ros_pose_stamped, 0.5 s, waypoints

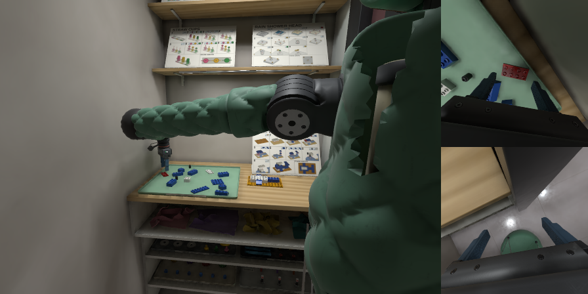R 423 -61 24, 34 0 -94, 0 -100 0, 110. L 597 977 55, 0 0 -100, 65 76 0, 74. Base. Camera -505 241 472, 92 31 -22, 32 -95 0
right_pose: {position: {x: 0.4230, y: -0.0608, z: 0.0245}, orientation: {x: 0.985, y: 0.000, z: 0.173, w: 0.001}}
right_gripper: {position: 0.1100}
left_pose: {position: {x: 0.5969, y: 0.9772, z: 0.0550}, orientation: {x: 0.346, y: 0.938, z: -0.001, w: 0.002}}
left_gripper: {position: 0.0744}
base: {forward: 0.0000, left: 0.0000, turn_left: 0.000}

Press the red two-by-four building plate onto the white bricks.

right_pose: {position: {x: 0.4230, y: -0.0608, z: 0.0245}, orientation: {x: 0.986, y: -0.001, z: 0.169, w: -0.001}}
left_pose: {position: {x: 0.5970, y: 0.9771, z: 0.0553}, orientation: {x: 0.347, y: 0.938, z: -0.001, w: 0.002}}
left_gripper: {position: 0.0704}
base: {forward: 0.0003, left: -0.0007, turn_left: 0.000}
